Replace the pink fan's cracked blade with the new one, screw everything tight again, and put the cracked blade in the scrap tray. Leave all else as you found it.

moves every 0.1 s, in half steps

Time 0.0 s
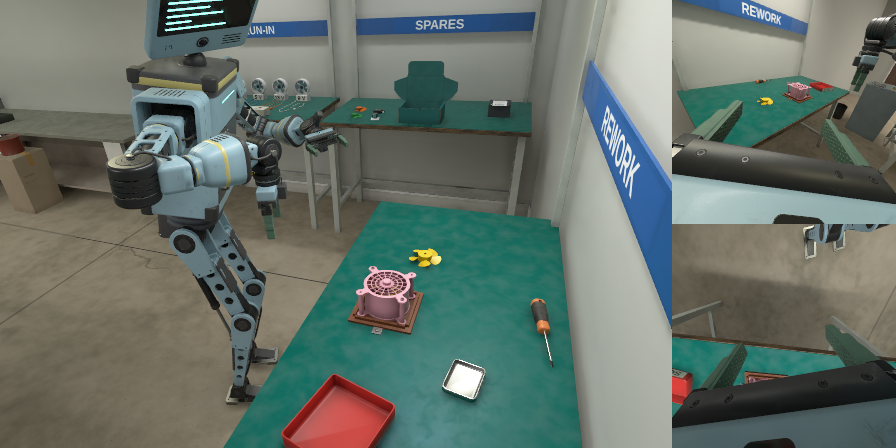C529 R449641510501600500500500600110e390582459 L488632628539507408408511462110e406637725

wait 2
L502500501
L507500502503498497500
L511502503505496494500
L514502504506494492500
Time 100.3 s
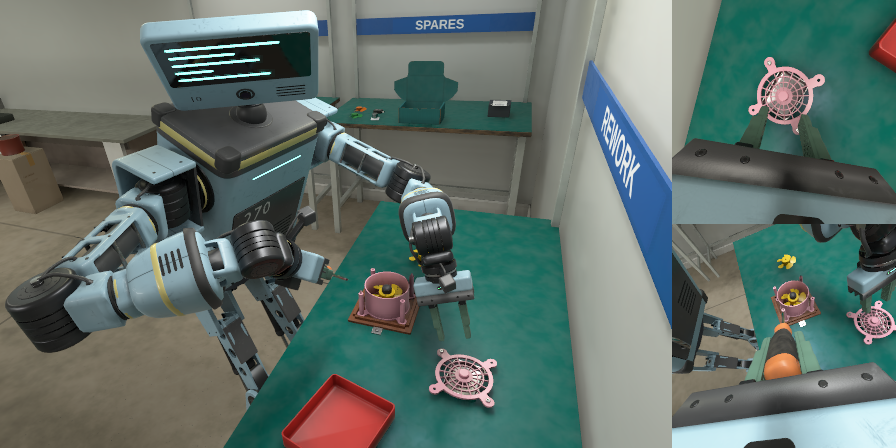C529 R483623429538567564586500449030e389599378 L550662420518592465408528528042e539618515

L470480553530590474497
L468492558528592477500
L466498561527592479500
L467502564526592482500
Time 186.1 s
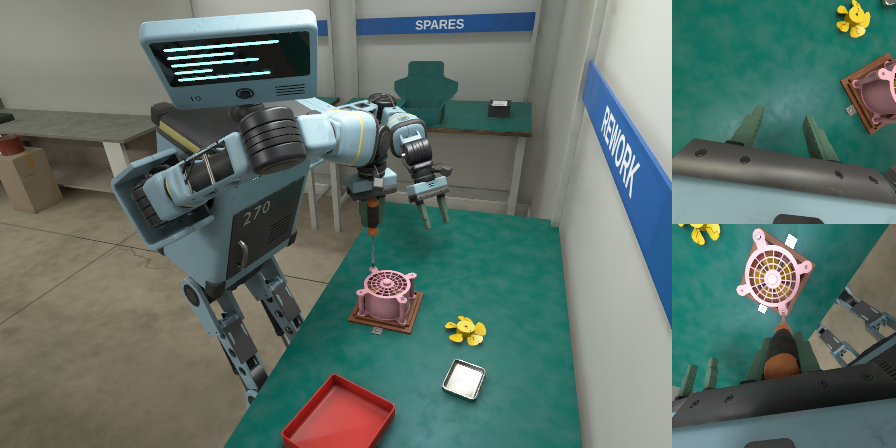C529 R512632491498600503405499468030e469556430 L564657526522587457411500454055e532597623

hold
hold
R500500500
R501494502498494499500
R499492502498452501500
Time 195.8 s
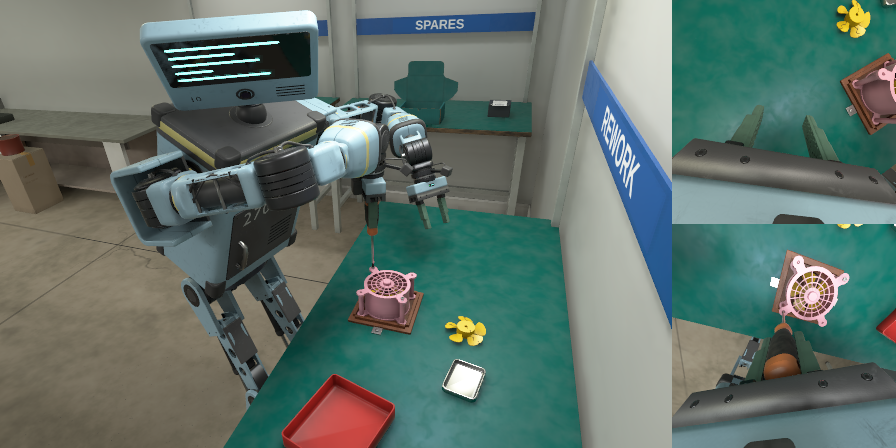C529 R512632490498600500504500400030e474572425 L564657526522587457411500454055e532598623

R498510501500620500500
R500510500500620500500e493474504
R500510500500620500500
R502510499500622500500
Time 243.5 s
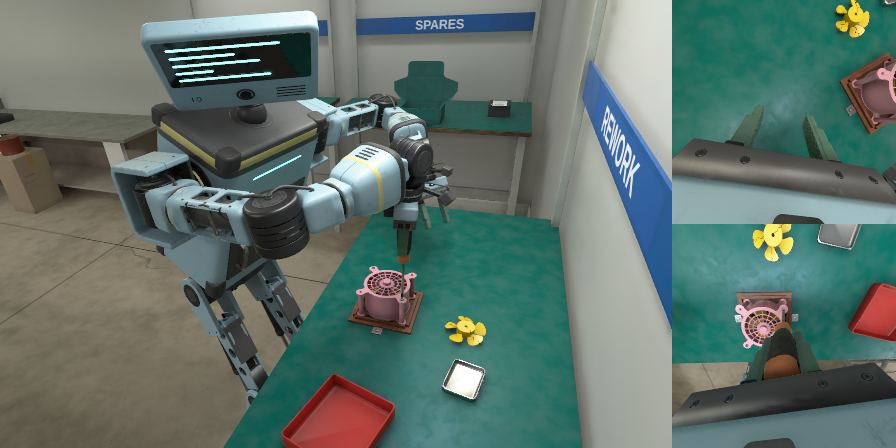C529 R527631457494600501485500401029e469586411 L564657524521588457410501457055e533598623

R500452500501502498500 L483460424505544496500
R505448494514510483500 L480450406505552494500
R507452488526520469500 L478448402503554495500
R510460484534526462500e441512430 L477448403500556494500
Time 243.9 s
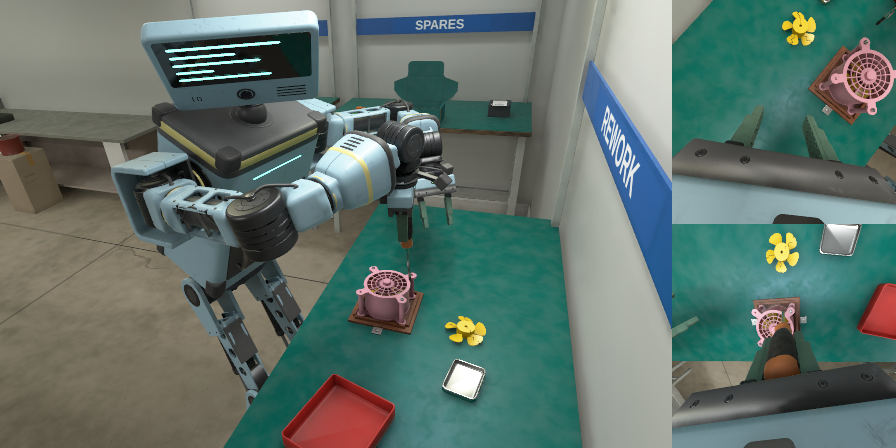C529 R528620455510599513477515404029e464583406 L559646504507588453400505494055e544600609

R513470488538526461500e438524433 L477446403498556492500
R521486494539524463500 L479448404496554493500
R526504496541524464500 L481448403494554494500
R533522498542522466500 L481450403491554492500
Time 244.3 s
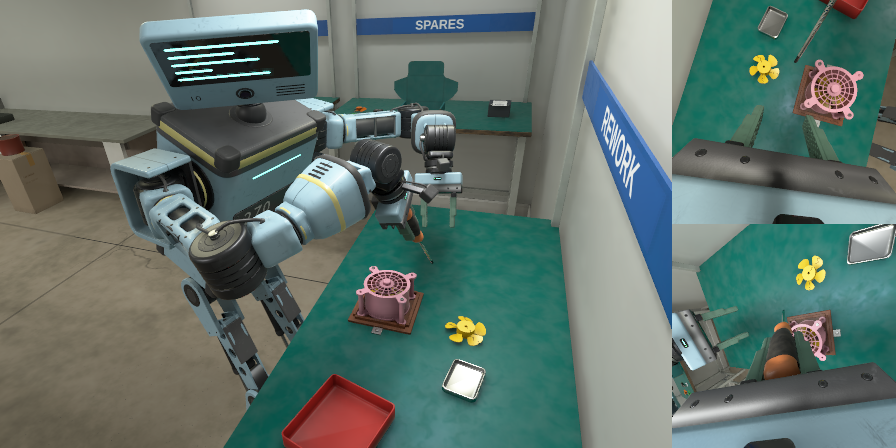C529 R533618454540584536468550419029e452591393 L554635484492587451407511534055e554599589

R538532501544520468500 L479446404489552491500
R544542506546520467500 L477446405487552491500e519486406
R542542506543518470500 L481450412487548491500
R526528504528510481500 L489470445490530495500
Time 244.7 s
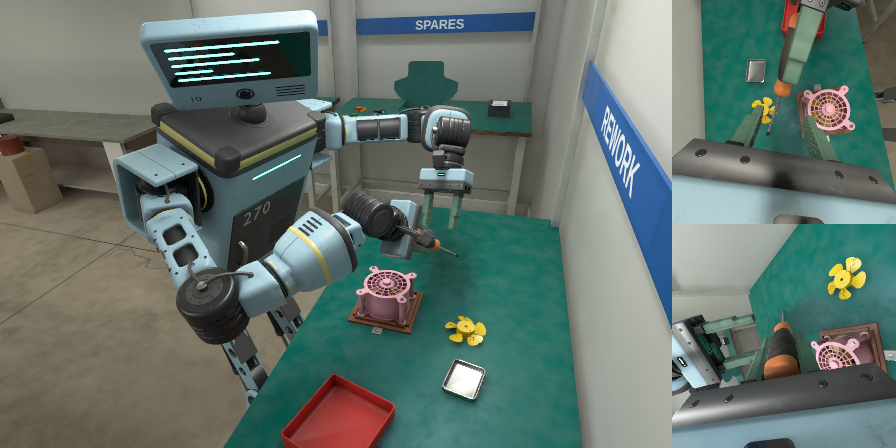C529 R541626454562559551473578443029e443610389 L550624464478583449426520564055e558597569

L496490480495512497500
hold
hold
hold
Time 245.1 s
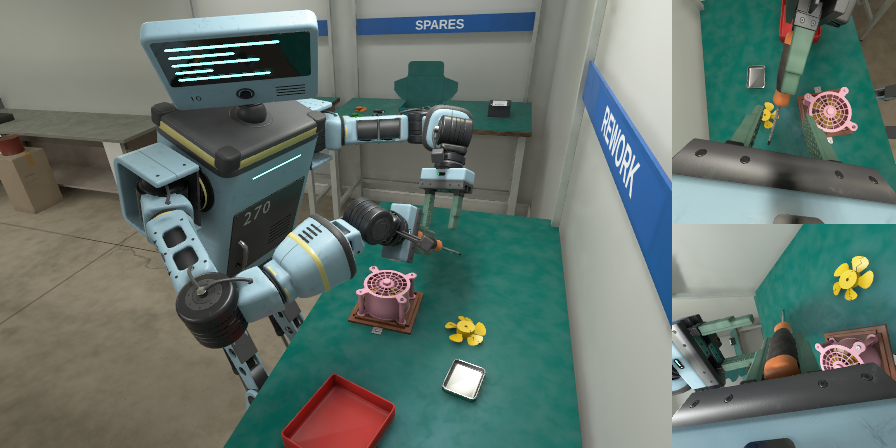C529 R542626454563557552474579445029e442613389 L550623464478582448427521565055e558597566

L500500500
hold
R502502499
hold
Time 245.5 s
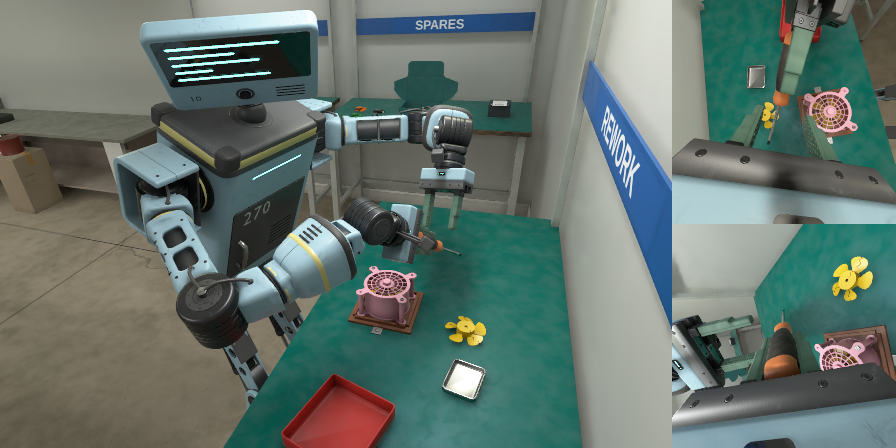C529 R542627454563557552474579445029e442613390 L550623464478582448427521565055e558597567

hold
hold
L496518480499502498500
L492534461499506496500
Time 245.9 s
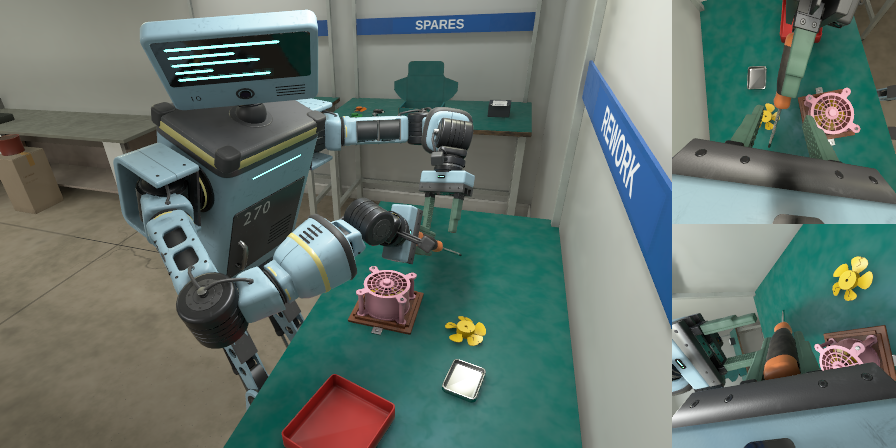C529 R542627454563557552474579445029e442613390 L549626461478583448428522566055e558597565

R499500498 L487544458
L490540467
L493524483
hold
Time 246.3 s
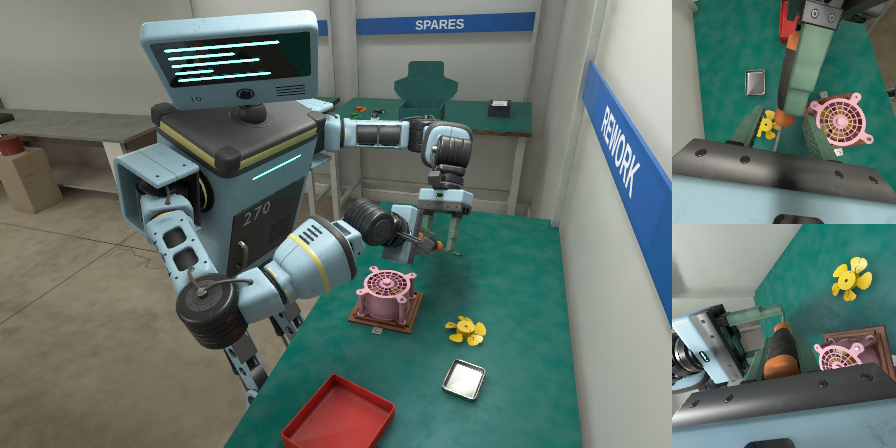C529 R542627454563557552474579445029e442613389 L547632455478583448429523567055e558601559

hold
L501502502500500500460
R500500500 L500502500500500500460
L500500500500500500460
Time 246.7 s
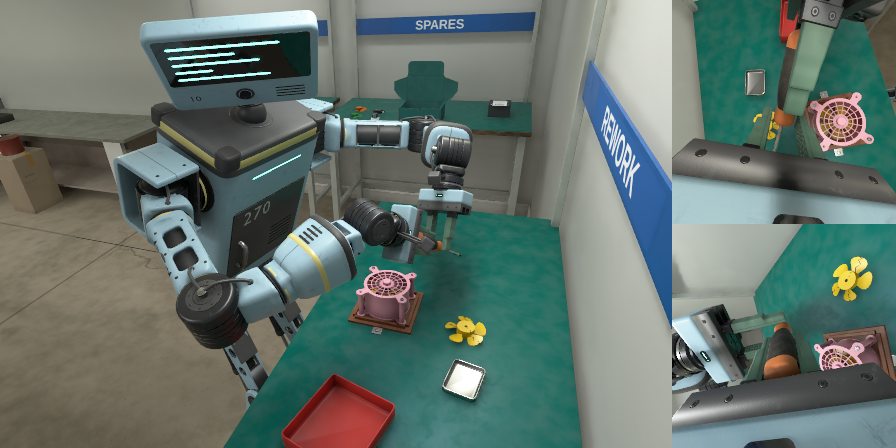C529 R542627454563557552474579445029e442613389 L547632455478583448429523567027e558601559

L500500500500500500467
hold
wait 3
R500500500500500500527
hold
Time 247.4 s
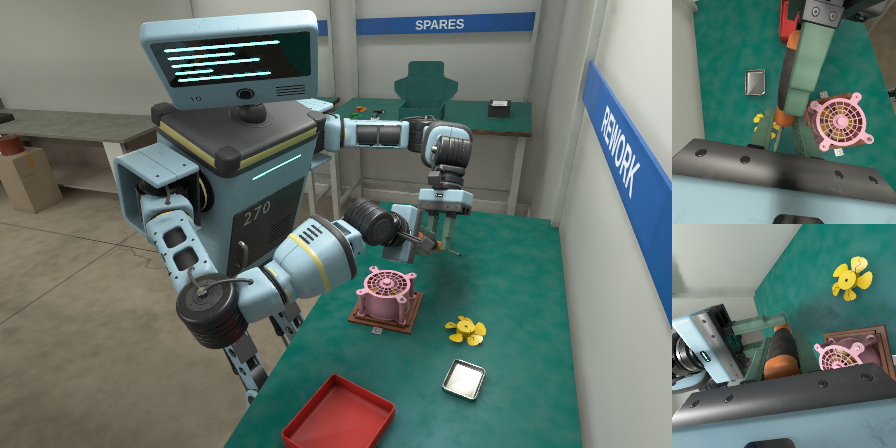C529 R542627454563557552474579445037e442613390 L547632455478583448429523567026e558601559

hold
hold
hold
hold
R484486488
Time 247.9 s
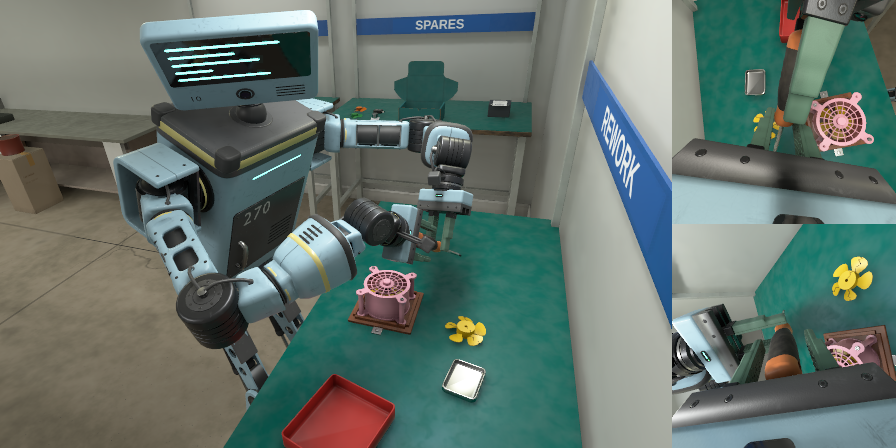C529 R542627454563557552474579445056e442613390 L547632455478583448429523567026e558601559

R458460465
R437440446 L498498501
R432436441
R432438443
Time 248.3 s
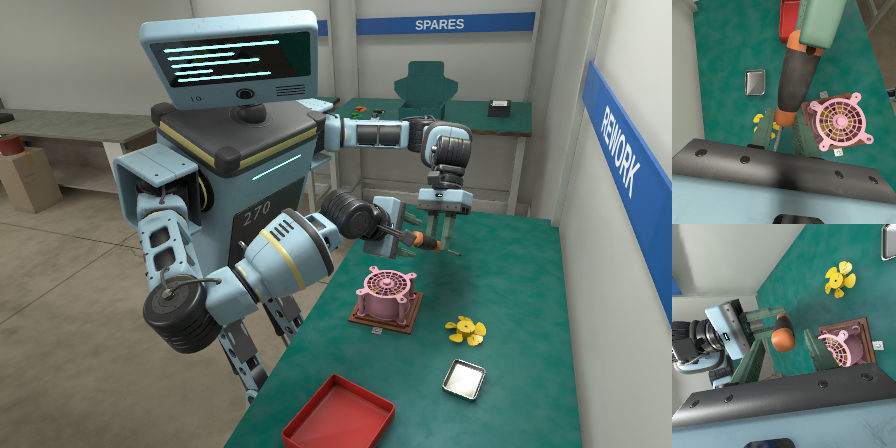C529 R531616444563557552474579444056e431608383 L547632455478583448429523567026e558601559

R432438443
R447450456502500501500
R475474478
hold
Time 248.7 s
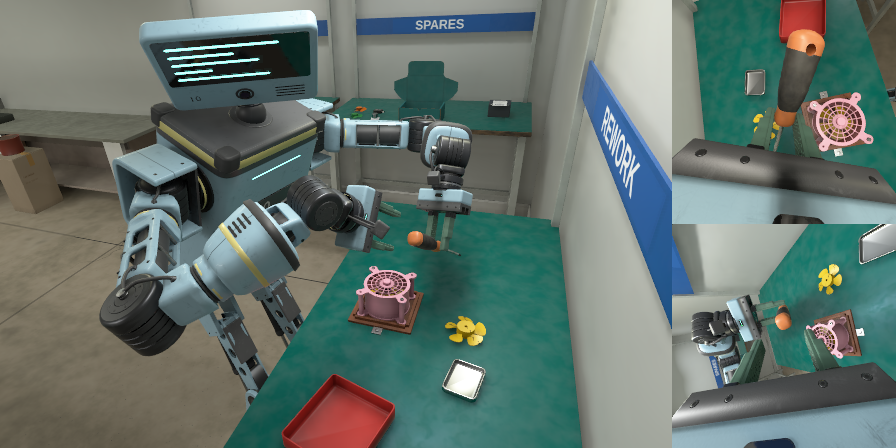C529 R520606436563557552474579445056e420605379 L547632455478583448429523567026e558601560

hold
hold
hold
B500499499
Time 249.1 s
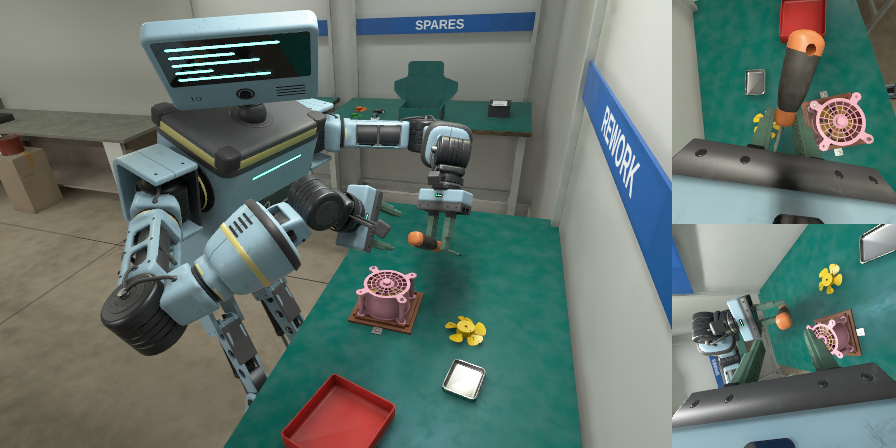C529 R520606436563557552474579445056e420605379 L547632455478583448429523567026e558601559

B502497491
B504491477
R499502496 B506485461
B508479448
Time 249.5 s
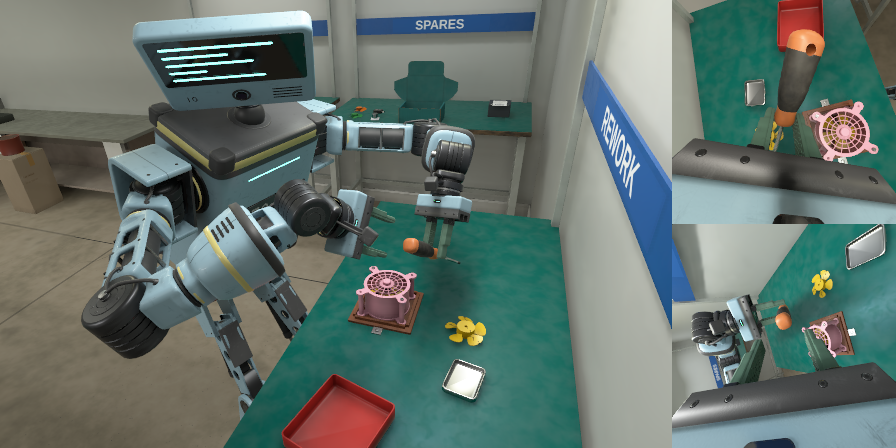C529 R514606427566558548470579447056e411605377 L543632445475582449434523571026e560601548

B510475437
B511473431
B510473430
B510475434
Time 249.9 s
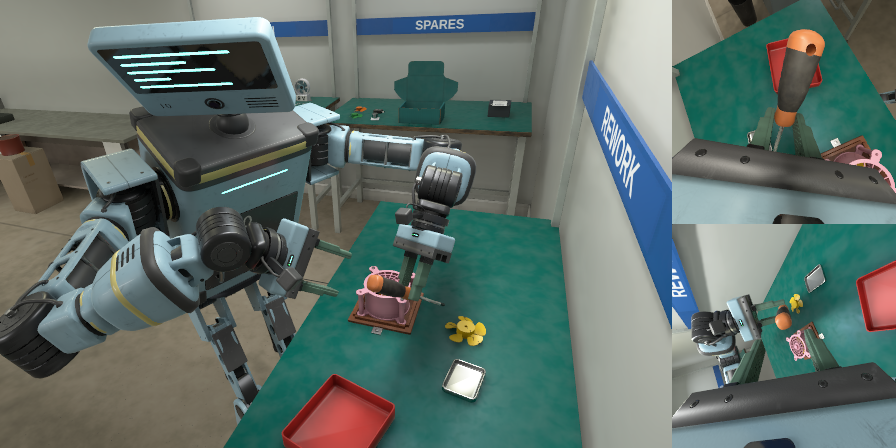C529 R491607400574557534460579454056e380605371 L522632412465583456449523583026e559601510

B509477441
B507481452
B505487466
B503494483
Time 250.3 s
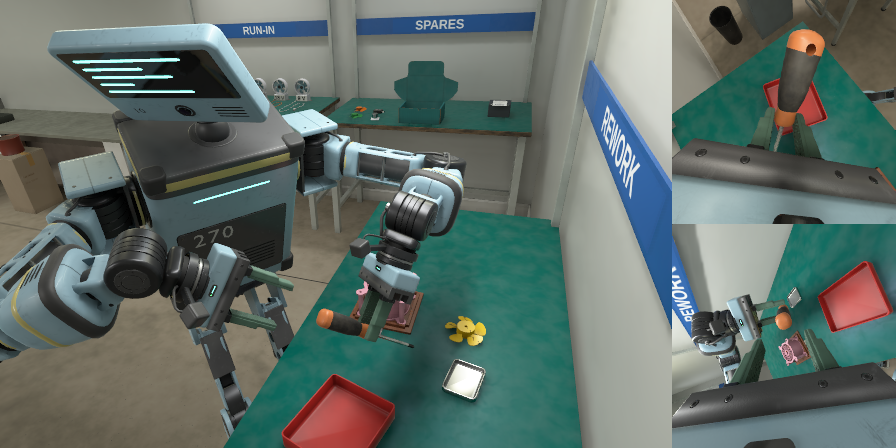C529 R469607383579557523454579460056e356605371 L502632390459583462462523590026e554601482

hold
hold
hold
hold
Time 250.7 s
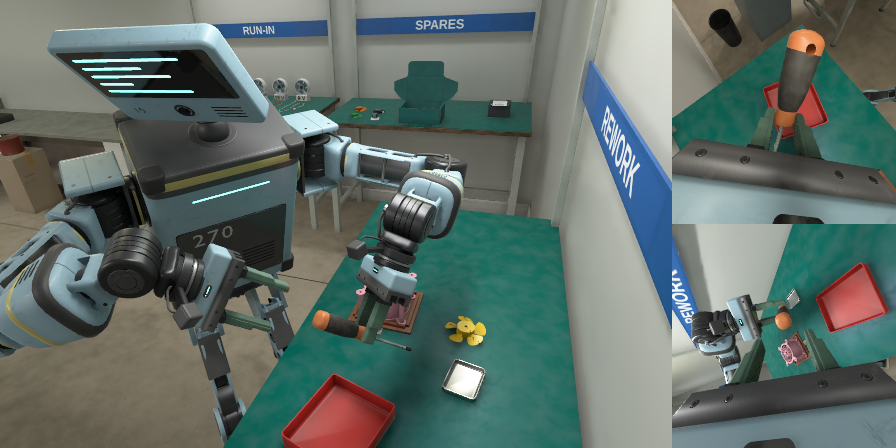C529 R469606383579557522454579460056e355605372 L502632390459583461462523590026e554601481

hold
hold
hold
L524510511515474508500
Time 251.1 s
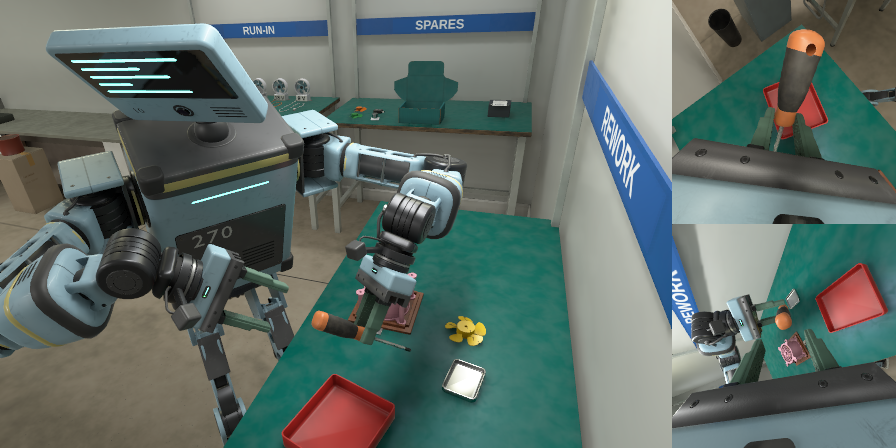C529 R469607383579557522454579460056e355605372 L502632390459583462462523590026e554601481

L547520523529448514500
L557524529532438517500
L557524529532436515500
L557524529532436515500
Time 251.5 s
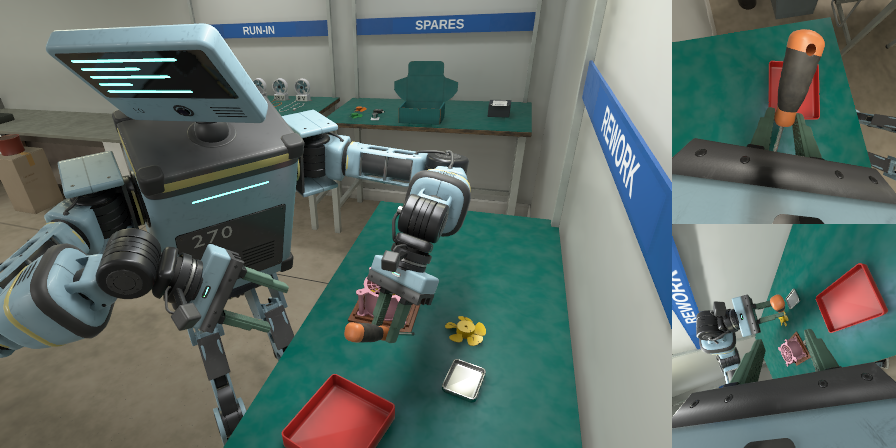C529 R469606383579557522454579460056e355605371 L513637395465587465427498568026e557601487

L557524529531434513500
L555524529529434514500
L556522527527434513500
L556524527526432511500e508492527
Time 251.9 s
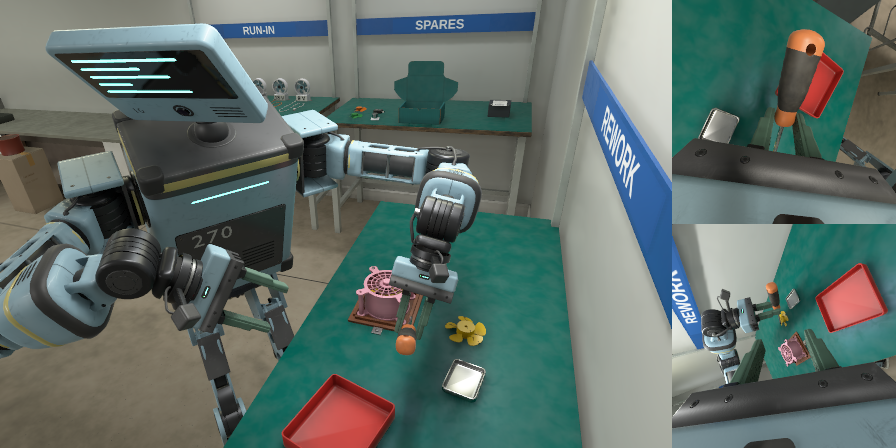C529 R469607383579557522454579460056e355605371 L525642401472591469405479524026e559600493

L555524529524432511500e508490525
L557522529522430512500
L557522529522430510500
L554522527521430508500
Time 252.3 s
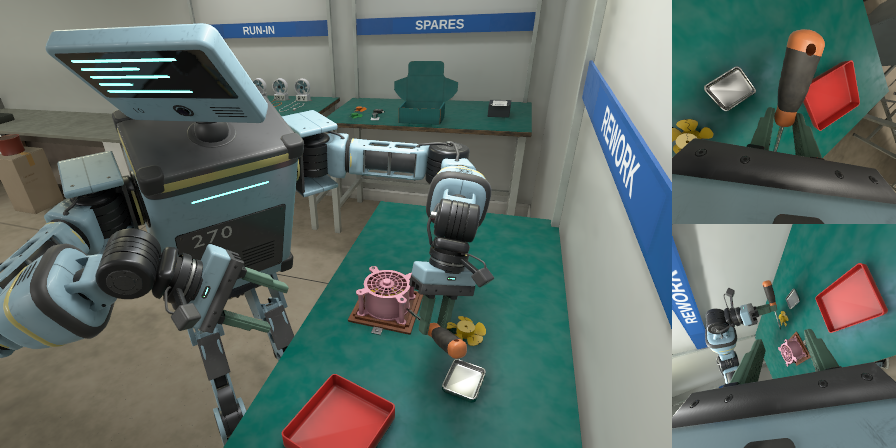C529 R469607383579557522454579461056e355605371 L537647407479594472409471470026e560599498

L556524527519430509500
L556524527517430507500
L557522529517430507500
L555522529516428505500
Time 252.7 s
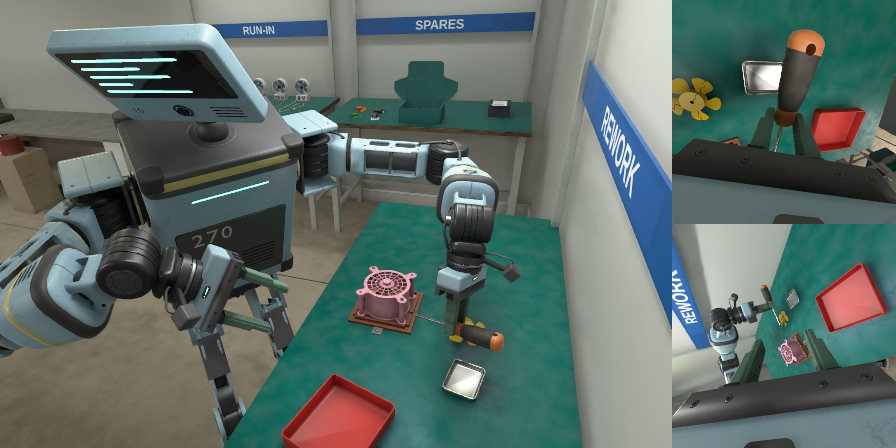C529 R469607383579557522454579461056e355605371 L549652413487596477439474425026e561600503

L555524529514428506500
L557524529512428505500e503496518
L557522529509428503500
L556520527509426501500
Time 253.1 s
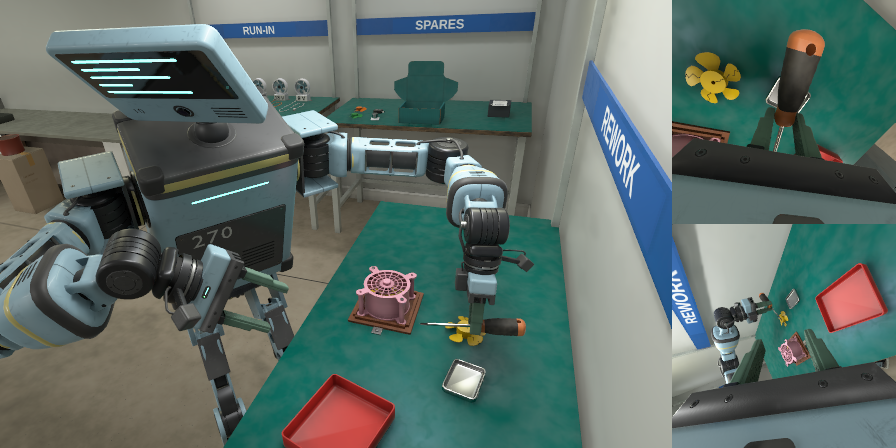C529 R469607383579557522454579461056e355605371 L561658419495598481488481403026e562600506

L556520527509426501500
L556522527507428502500
L557522529504428501500
L557522529504426499500
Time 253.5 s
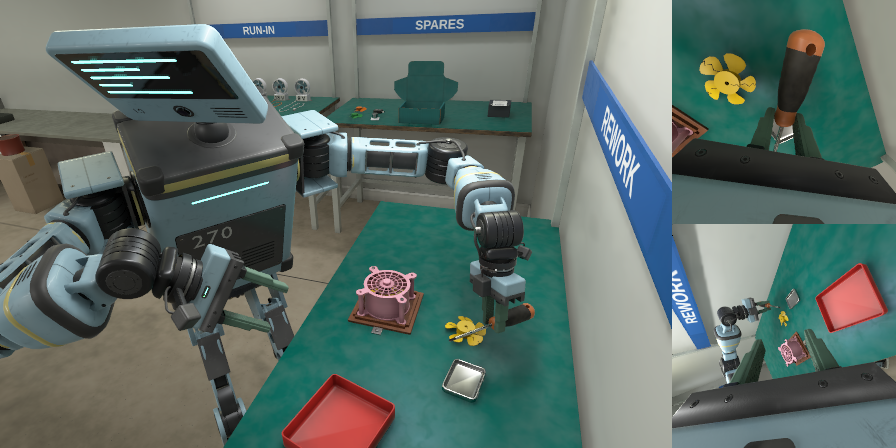C529 R469606383579557522454579460056e355605371 L574662425503599486540486410026e562601509

L555520529502426499500
L554522527501428498500e500500506
L556522527499426496500e500498506
L556520527496426495500
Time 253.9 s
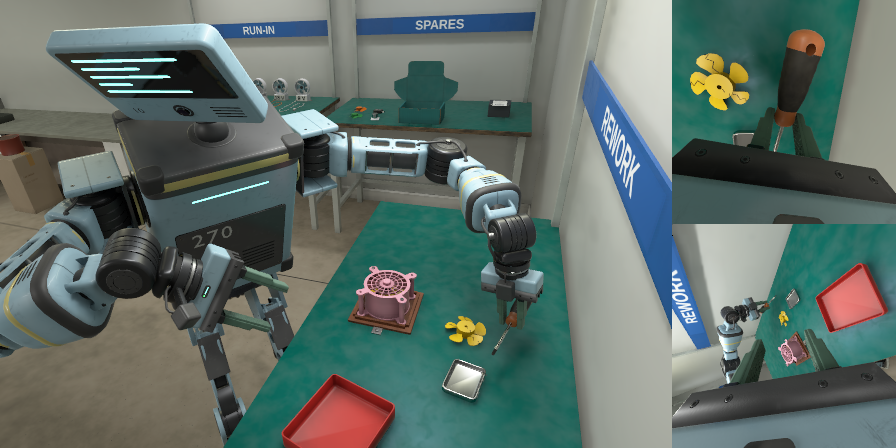C529 R469606383579557522454579460056e355605371 L586667431511599490582485444026e562602511

L556524531497432497500
L562526533497454497500
L569530535499476498500
L573536540
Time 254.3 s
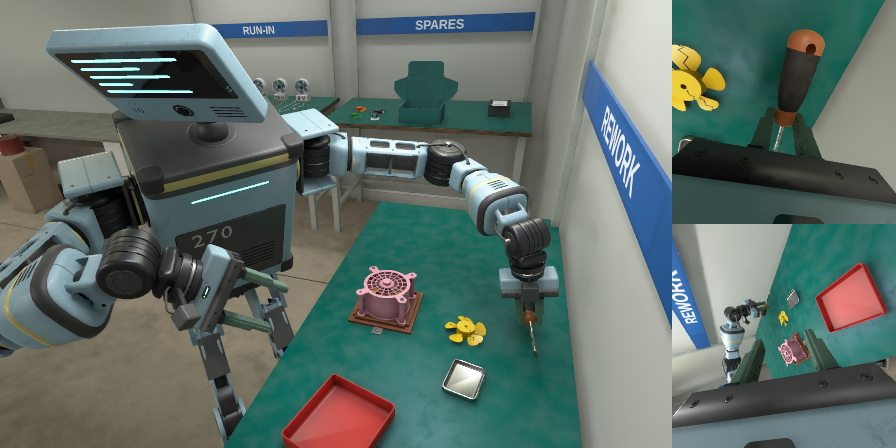C529 R469607383579557522454579461056e355605371 L599673438516599494596483477026e562604512

L566534538
L541520525
hold
hold
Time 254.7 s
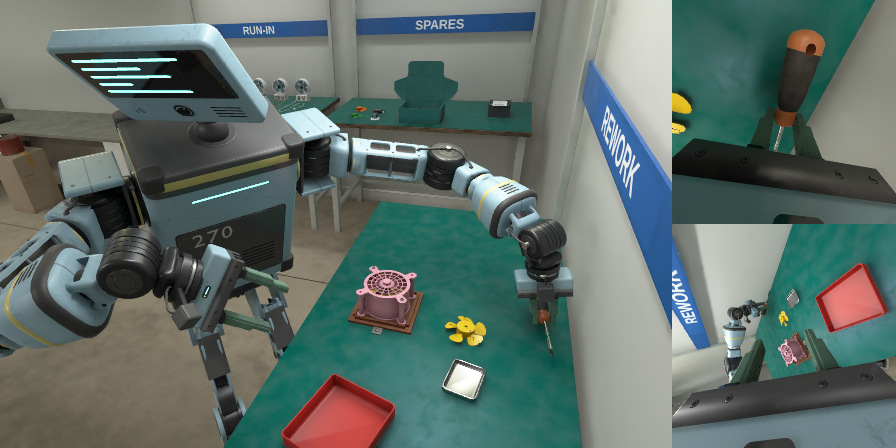C529 R469606383579557522454579460056e355605371 L609678444516599494596483477026e562606512

hold
L500500500
hold
L502512499
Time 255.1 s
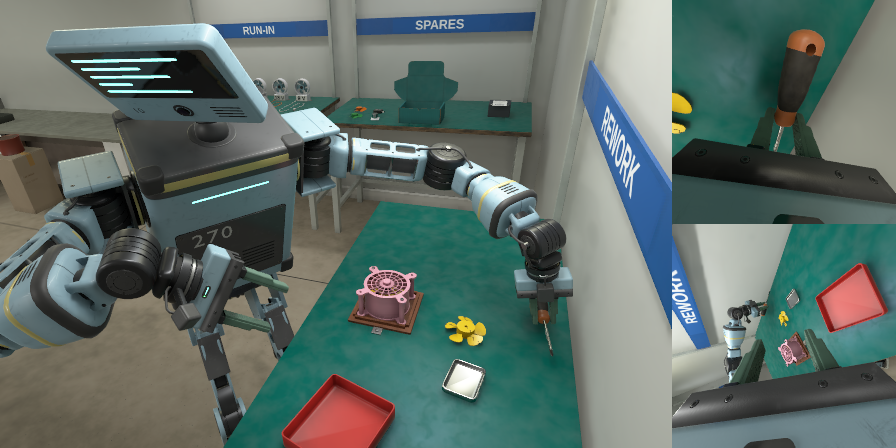C529 R469606383579557522454579460056e355605371 L609678443516598494596483477026e562606512

L504530499
L506540498500498500500
L505532496
L504520499500500500516
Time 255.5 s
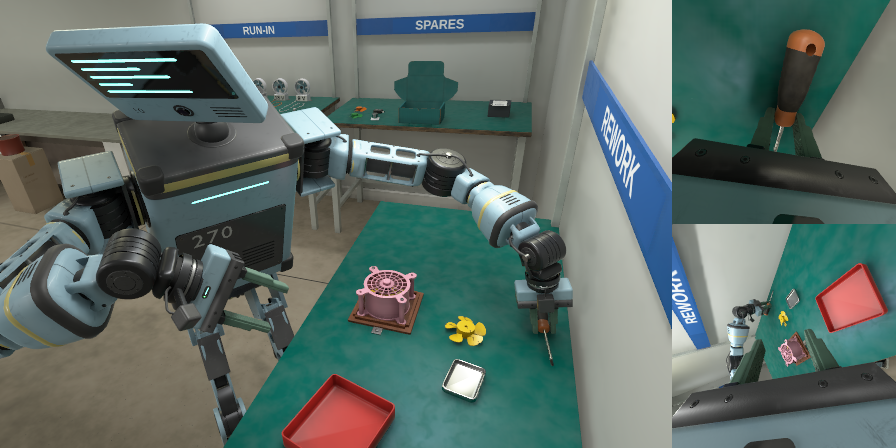C529 R469607383579557522453579461056e355605371 L610685443516599494596483478026e561609509

hold
hold
hold
hold
hold
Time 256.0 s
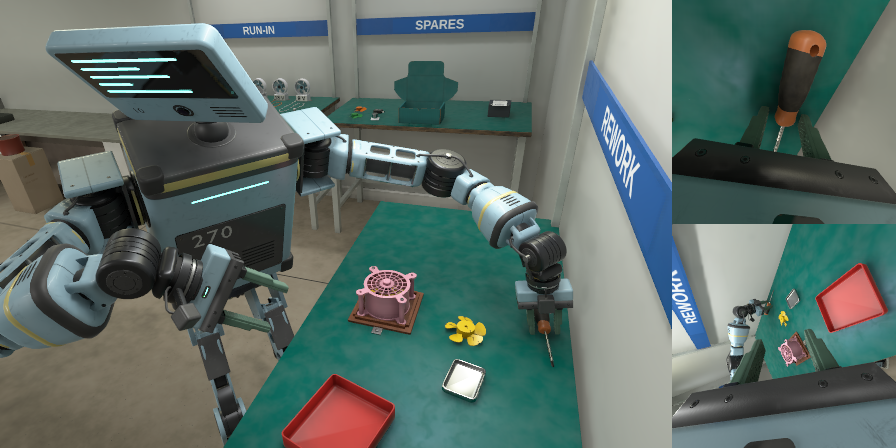C529 R469607383579557522454579460056e355605371 L610685443516599494596483478042e561609509

L490466503
L478432505500500500508
L456424505499504498500
L433444506499514498500
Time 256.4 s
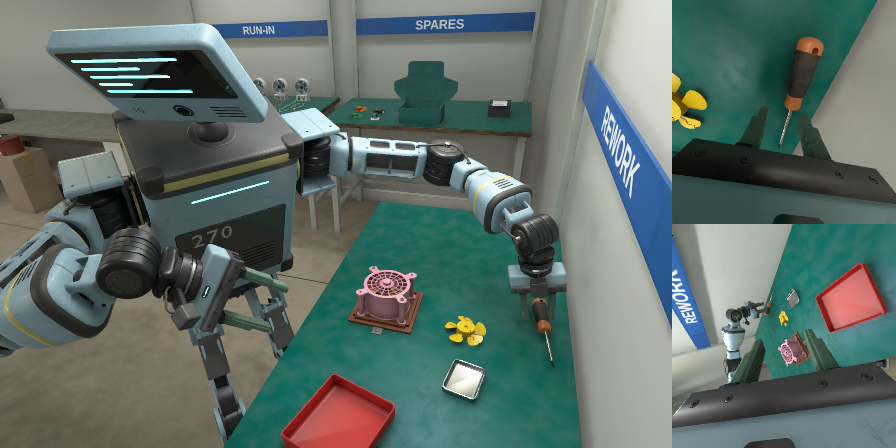C529 R469606383579557522454579460056e355605371 L603673444517598493595482475042e562605515

L436466503502538493500e501476546
L451482503505562488500
L455490503507572488500
L457492503508574485500
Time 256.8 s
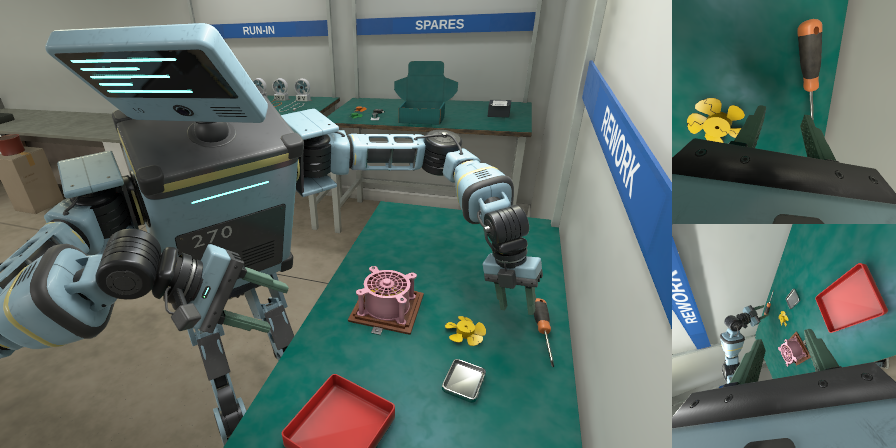C529 R469607383579557522454579461056e355605372 L592669445521597488573476436050e562601524

L456492501507574483500
L457494503509574483500
L457492503511572482500
L457492503511572480500
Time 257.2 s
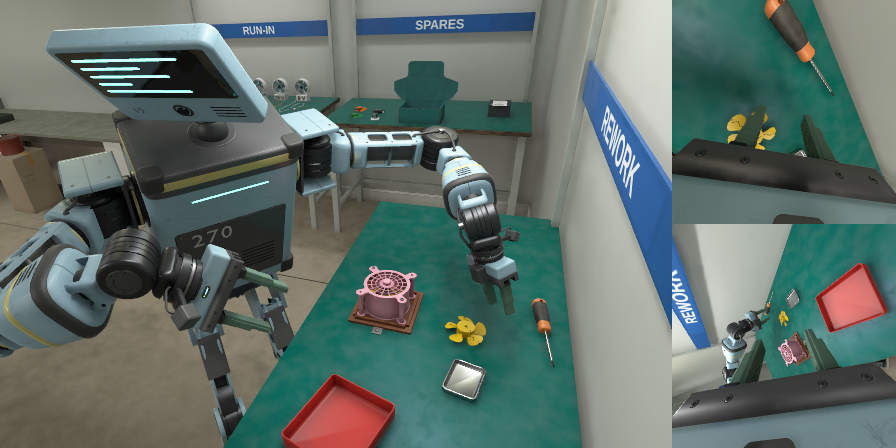C529 R469607383579557522454579461056e355605372 L582667445526595482525475407050e561601530

L456492501512572478500
L457494503514572477504e498490513
L457498503514570477500
L457504503514570477506
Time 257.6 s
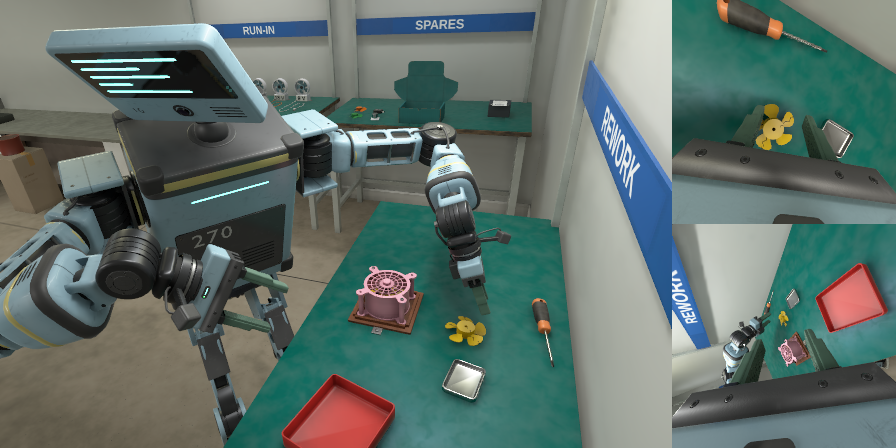C529 R469607383579557522454579461056e355605371 L573666446531592475470485406060e561599534

L457510503517568474500
L463512501515564474500
L477510501510540484500
L492504500505514494500
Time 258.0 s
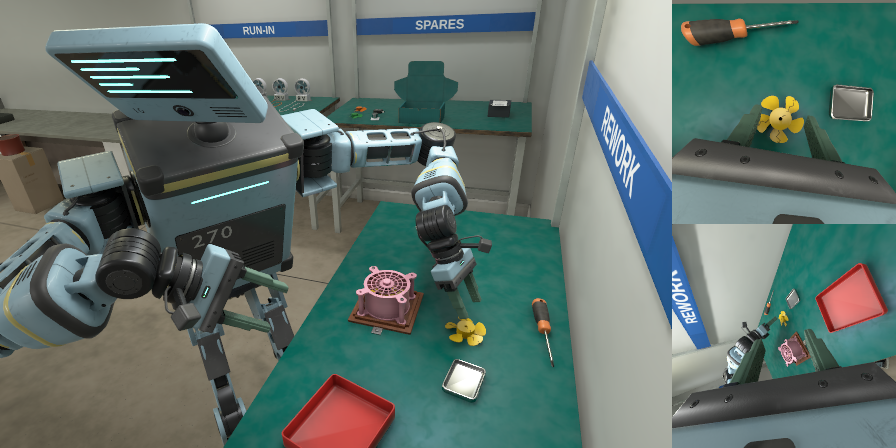C529 R469606383579557522454579460056e355605371 L567668446535589471437500423060e560600535

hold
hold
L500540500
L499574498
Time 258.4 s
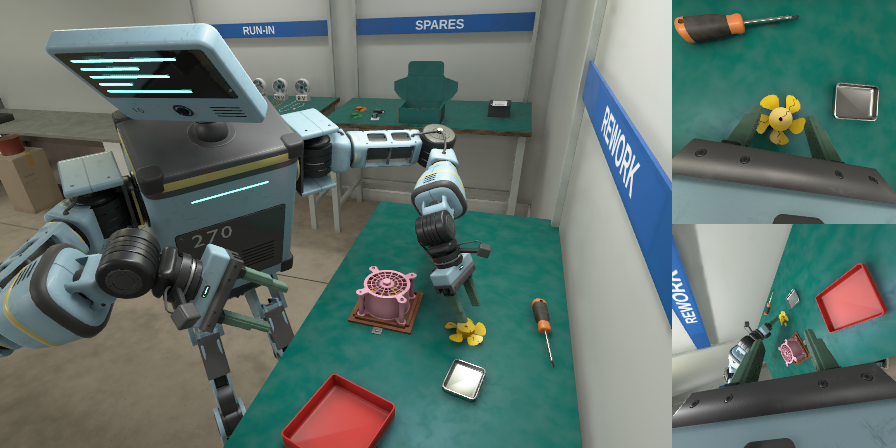C529 R469606383579557522454579460056e355605371 L566674446535589472437500423060e561601534

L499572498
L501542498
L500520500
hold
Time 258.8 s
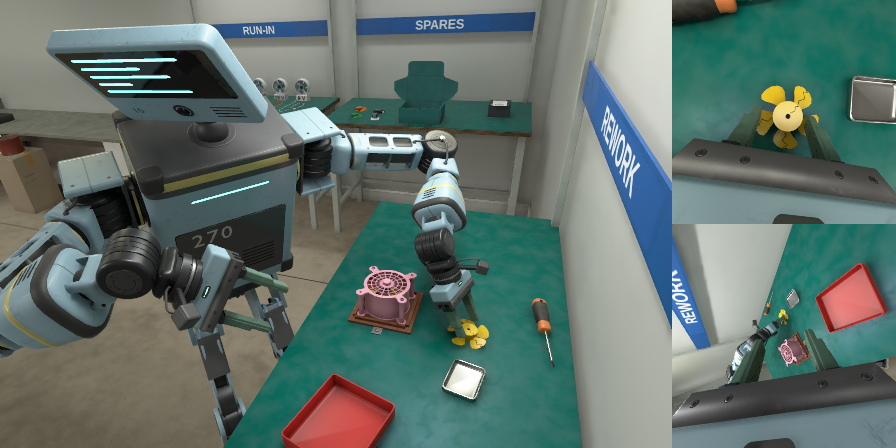C529 R469606383579557522454579460056e355605371 L567682446535589472437500423060e561605531

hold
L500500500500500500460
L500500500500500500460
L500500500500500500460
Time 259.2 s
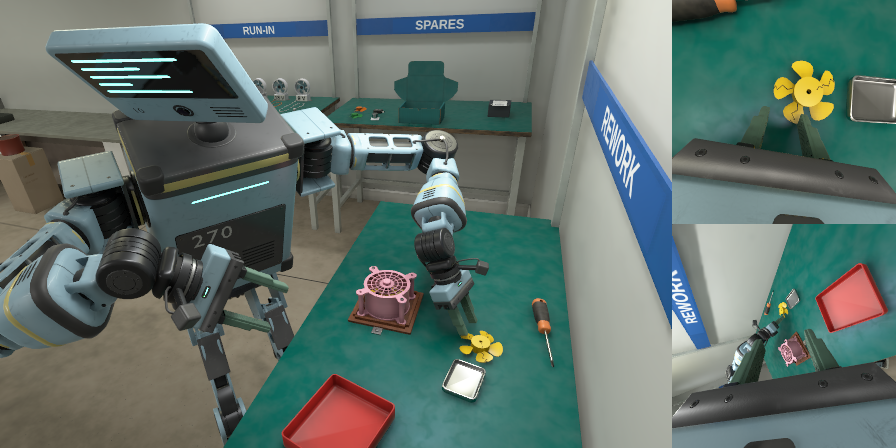C529 R469607383579557522454579460056e355605371 L567682446535589472437500423033e561605532

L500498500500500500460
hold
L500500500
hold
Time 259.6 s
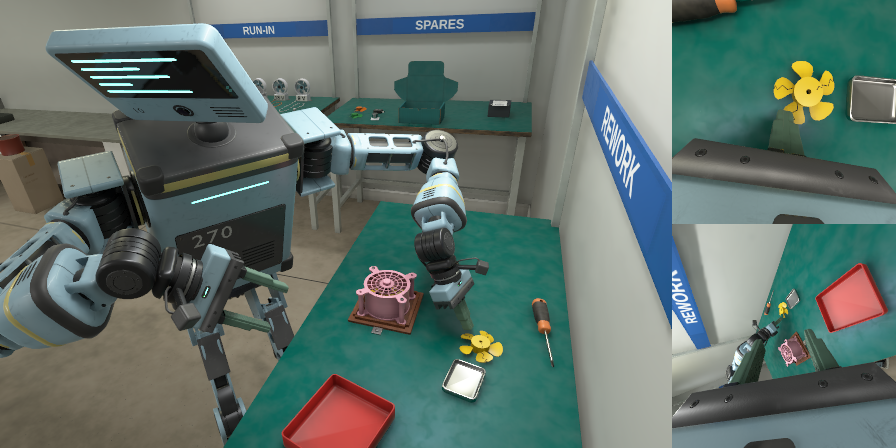C529 R469607383579557522454579461056e355605371 L567682446535589472437500423000e561604532

hold
hold
L501470498500500500534
L503444491500500500540e502478506
L514444464500500500540e506480479
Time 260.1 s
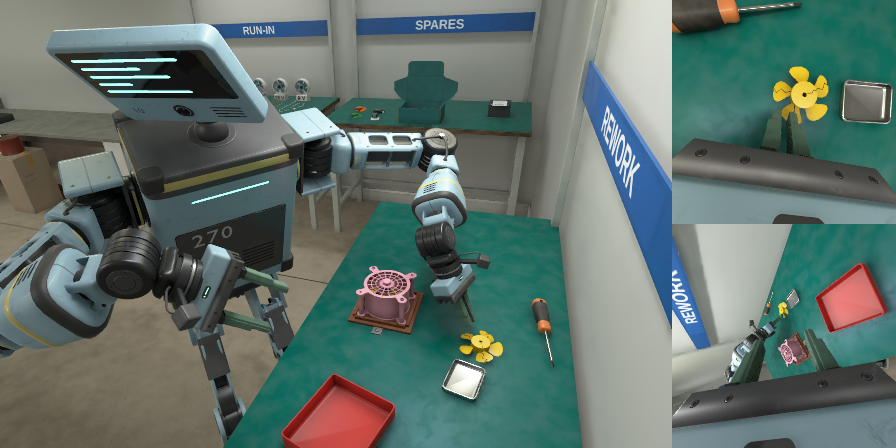C529 R469606383579557522454579460056e355605371 L567676445535589471437500423016e561602532

L524470440500500500540e508494451
L524512440500500500530e506508446
L518546457
L509552481
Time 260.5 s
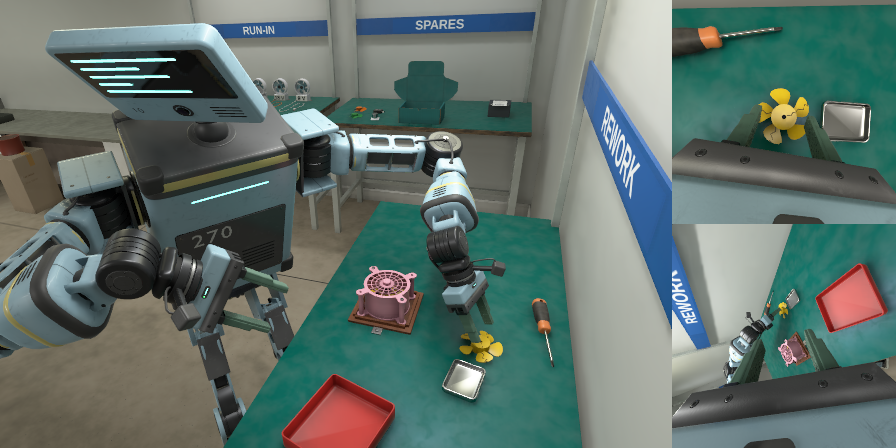C529 R469607383579557522453579461056e355605371 L571677434535589472437500423061e562603522

L502536493
L500518500
hold
hold
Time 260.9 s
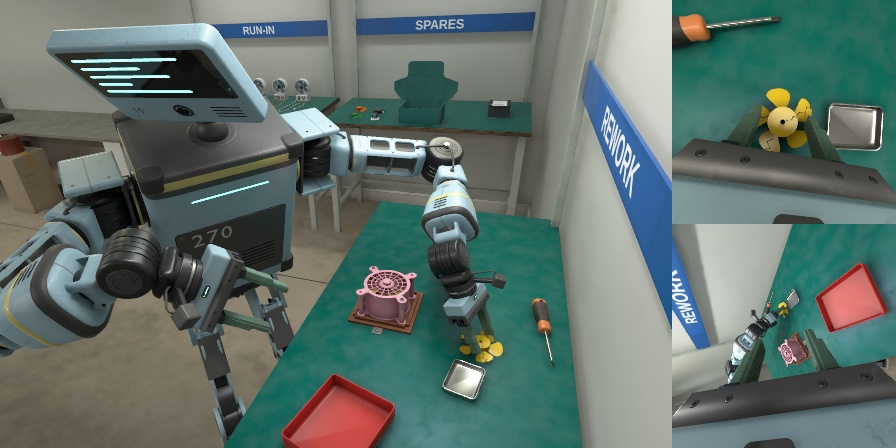C529 R469606383579557522454579460056e355605372 L572682433535589471437500423061e562605520

L500500500500500500460
L500500500500500500460
L500500500500500500460
L500500500500500500460
